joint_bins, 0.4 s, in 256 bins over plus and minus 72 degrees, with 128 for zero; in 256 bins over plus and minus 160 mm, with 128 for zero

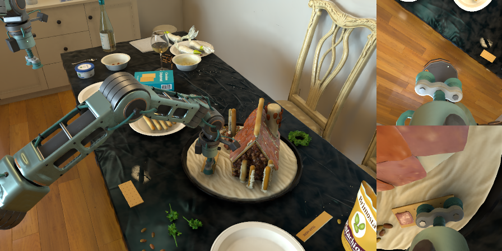R joints 126 32 -9 71 17 -49 39, 566 -573 27, -1 0 -100, -99 -12 1, 0. L joints 152 -6 55 71 66 -70 141, 490 -22 357, 3 -8 -100, -43 -90 6, 40. Torso joints 515. Camera -232 -819 802, 75 30 -58, 35 -94 -2

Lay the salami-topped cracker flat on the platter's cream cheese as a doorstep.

128 128 128 128 128 128 128 255 128 128 128 128 128 128 128 255 128
